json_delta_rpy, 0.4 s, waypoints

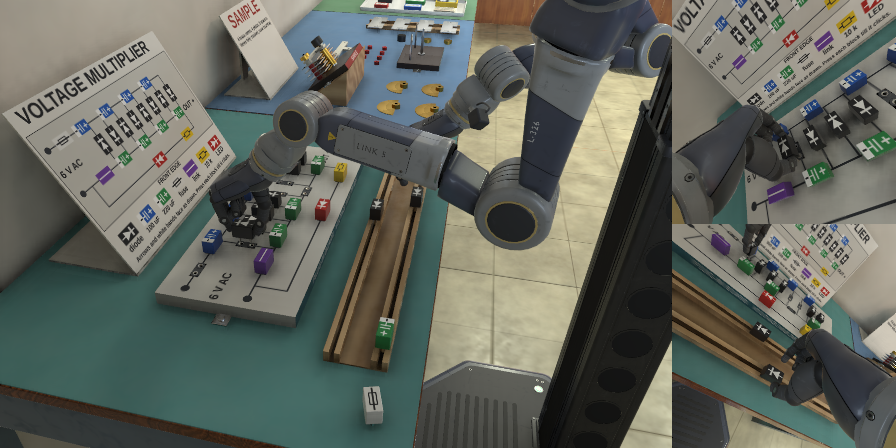R 260 -90 65, 0 0 -100, 100 1 0, 22, tips 15 21 124, 15 72 125, 6 43 74, -10 41 66, -22 39 60. L 521 117 62, 0 0 -100, -100 -1 0, 19, tips 15 -23 124, 15 -69 125, 6 -45 62, -10 -43 56, -22 -42 51. Base. Camera 199 811 583, 19 -80 -57, -97 -23 0

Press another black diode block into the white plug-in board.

{"right": {"position": {"x": 0.2, "y": -0.3, "z": -0.2}, "thumb": {"thumb_x": 0.0, "thumb_y": -0.4, "thumb_z": 0.0}, "index": {"index_x": -0.1, "index_y": -0.4, "index_z": -0.2}, "middle": {"middle_x": -0.4, "middle_y": 0.2, "middle_z": -0.5}, "ring": {"ring_x": 0.0, "ring_y": 0.0, "ring_z": -0.5}, "little": {"little_x": 0.4, "little_y": 0.5, "little_z": -0.3}}, "left": {"position": {"x": -0.2, "y": -1.1, "z": -1.9}, "rotation": {"roll": 0.2, "pitch": -0.5, "yaw": -0.4}, "grip": 0.04, "thumb": {"thumb_x": 1.1, "thumb_y": -13.7, "thumb_z": -3.0}, "index": {"index_x": 2.0, "index_y": 12.7, "index_z": -3.0}, "middle": {"middle_x": 0.0, "middle_y": 0.4, "middle_z": 0.2}, "ring": {"ring_x": -0.3, "ring_y": 0.5, "ring_z": 0.1}, "little": {"little_x": 0.7, "little_y": 0.8, "little_z": 0.8}}, "base": {"forward": 0.1, "left": -0.1, "turn_left": 0.0}}
